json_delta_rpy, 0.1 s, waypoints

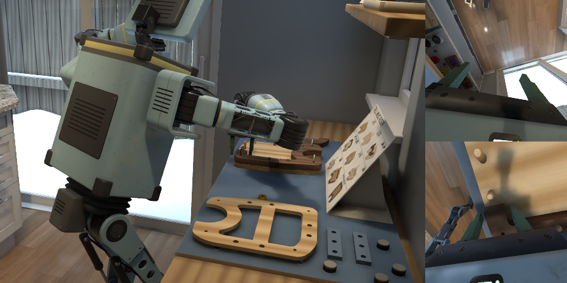R 418 -179 48, 1 2 -100, 52 -85 -1, 60. L 414 327 255, 0 1 -100, 0 100 1, 110. Base. Camera -825 -1171 638, 69 64 -33, 69 -72 5

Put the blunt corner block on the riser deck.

{"right": {"position": {"x": 0.0, "y": 0.0, "z": 3.6}, "rotation": {"roll": -0.2, "pitch": 0.0, "yaw": -0.2}}, "left": {"position": {"x": 2.8, "y": 1.0, "z": -2.5}, "rotation": {"roll": -0.4, "pitch": -0.1, "yaw": 0.0}}, "base": {"forward": -0.1, "left": 0.1, "turn_left": 0.0}}
